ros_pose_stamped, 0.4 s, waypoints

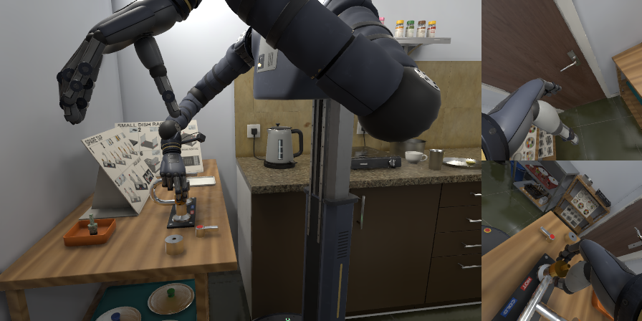R 369 -114 86, -1 -1 -100, 9 100 -1, 29, tips 14 24 124, 24 68 125, 7 69 125, -10 42 56, -22 41 51. L 494 359 376, 0 0 -100, -100 0 0, 96, tips 15 12 123, 21 -106 124, 4 -106 125, -13 -107 122, -28 -104 102. Base. Camera 491 762 392, -34 -91 -22, -94 35 -1
right_pose: {position: {x: 0.3692, y: -0.1143, z: 0.0857}, orientation: {x: -0.045, y: -0.999, z: 0.003, w: 0.003}}
right_gripper: {position: 0.0293}
right_thumb: {thumb_x: 0.0140, thumb_y: 0.0241, thumb_z: 0.1242}
right_index: {index_x: 0.0244, index_y: 0.0681, index_z: 0.1253}
right_middle: {middle_x: 0.0067, middle_y: 0.0685, middle_z: 0.1251}
right_ring: {ring_x: -0.0099, ring_y: 0.0422, ring_z: 0.0560}
right_little: {little_x: -0.0218, little_y: 0.0415, little_z: 0.0512}
left_pose: {position: {x: 0.4943, y: 0.3589, z: 0.3760}, orientation: {x: 0.707, y: -0.707, z: 0.000, w: 0.001}}
left_gripper: {position: 0.0960}
left_thumb: {thumb_x: 0.0150, thumb_y: 0.0120, thumb_z: 0.1231}
left_index: {index_x: 0.0211, index_y: -0.1056, index_z: 0.1242}
left_middle: {middle_x: 0.0040, middle_y: -0.1062, middle_z: 0.1253}
left_ring: {ring_x: -0.0126, ring_y: -0.1069, ring_z: 0.1215}
left_little: {little_x: -0.0282, little_y: -0.1044, little_z: 0.1022}
base: {forward: 0.0000, left: 0.0000, turn_left: 0.000}

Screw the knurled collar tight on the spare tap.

right_pose: {position: {x: 0.3685, y: -0.1136, z: 0.0854}, orientation: {x: -0.377, y: -0.926, z: 0.003, w: 0.002}}
right_gripper: {position: 0.0145}
right_thumb: {thumb_x: 0.0178, thumb_y: 0.0470, thumb_z: 0.1172}
right_index: {index_x: 0.0227, index_y: 0.0584, index_z: 0.1229}
right_middle: {middle_x: 0.0061, middle_y: 0.0570, middle_z: 0.1211}
right_ring: {ring_x: -0.0100, ring_y: 0.0424, ring_z: 0.0557}
right_little: {little_x: -0.0210, little_y: 0.0406, little_z: 0.0520}
left_pose: {position: {x: 0.4942, y: 0.3592, z: 0.3760}, orientation: {x: 0.708, y: -0.707, z: 0.000, w: 0.000}}
base: {forward: 0.0001, left: -0.0001, turn_left: 0.000}
